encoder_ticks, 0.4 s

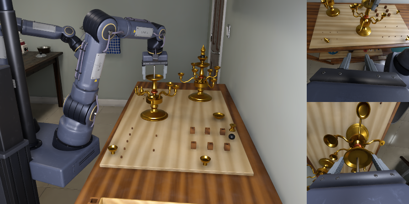R joints -7 -1 -26 93 -9 70 133, 404 -385 219, 25 11 -96, -45 89 -1, 86. L joints -3 22 33 98 7 47 124, 418 -67 229, 7 -68 -73, -99 -10 0, 42. Torso joints 503. Base. Camera -794 -830 581, 87 33 -36, 35 -94 0
1969,2033,1752,3111,1951,2841,3561,86,2011,2297,2423,3167,2125,2582,3457,42,503,0,0,2048

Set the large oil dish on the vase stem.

1969,2033,1752,3111,1951,2842,3560,100,2011,2297,2423,3167,2125,2582,3457,42,503,0,0,2048
